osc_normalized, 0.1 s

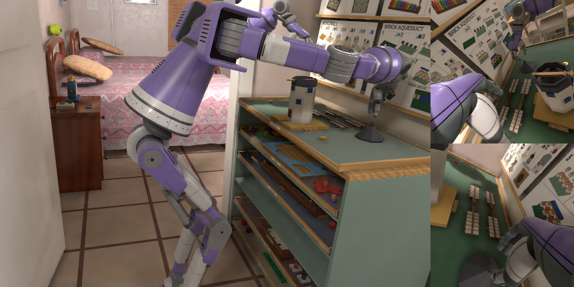R 672 -154 919, -1 0 -100, 50 86 0, 36, tips 15 22 124, 23 73 126, 6 72 126, -10 40 66. L 532 218 1085, 0 0 -100, -70 71 0, 96, tips 15 11 124, 24 -104 125, 6 -104 125, -10 -40 66. Base. Camera -307 -1200 1235, 30 89 -35, 95 -30 5

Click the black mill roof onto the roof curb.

[0.003, -0.006, -0.013, 0.000, 0.000, 0.000, 0.25, 0.000, 0.000, 0.000, 0.000, 0.000, 0.000, 0.000, 0.000, 0.000, 0.000, 0.000, 0.000, 0.000, 0.000, 0.000, 0.000, 0.000, 0.000, -1.00, 0.000, 0.000, 0.000, 0.000, 0.000, 0.000, 0.000, 0.000, 0.000, 0.000, 0.000, 0.000, 0.000, 0.000, 0.000]
